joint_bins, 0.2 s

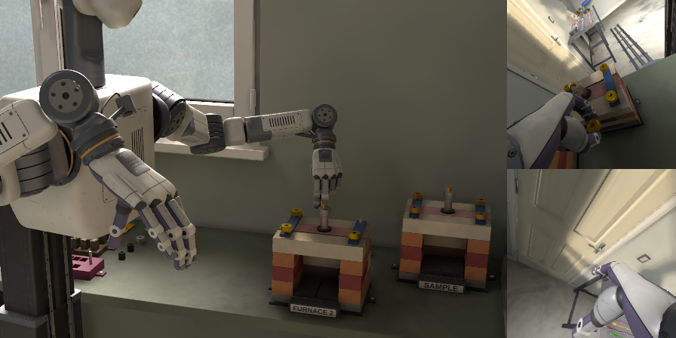R joints 99 89 -65 125 -92 88 -145, 420 -381 491, 0 0 -100, 100 0 0, 96, tips 15 -12 123, 21 106 124, 4 106 125, -13 107 122, -28 104 102. L joints -24 63 41 74 99 -99 -92, 316 620 214, 0 1 -100, -43 90 1, 20, tips 15 -29 124, 24 -64 125, 6 -64 125, -10 -42 56, -22 -41 51. Torso joints 820. Base. Camera 929 -1181 896, -39 87 -30, 91 41 0

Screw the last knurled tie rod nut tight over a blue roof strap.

128 128 128 127 128 129 128 255 128 128 128 128 128 128 128 128 128 128 128 128 128 128 128 139 141 118 134 137 138 156 14 128 128 128 128 128 128 128 128 128 128 128 128 128 128 128 127 128 128 128
